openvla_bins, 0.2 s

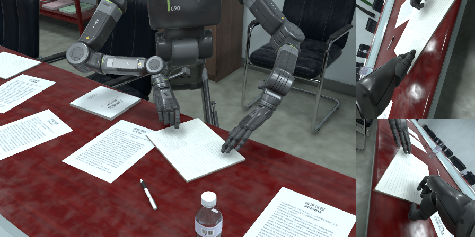R -15 30 1465, 9 93 37, 28 33 -90, 26, tips 16 18 107, 16 75 107, 6 44 74, -10 40 66, -21 39 60. L 244 90 1341, 18 93 32, 96 -23 16, 28, tips 56 -104 74, 26 -142 99, 5 -153 102, -18 -145 98, -39 -120 89. Camera 796, -4 -85 -52

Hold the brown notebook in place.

128 128 128 128 128 128 70 128 128 128 128 128 128 128 128 128 128 128 128 128 128 128 127 129 128 129 128 128 76 128 128 128 128 128 128 128 128 128 128 128 128 128 128 128
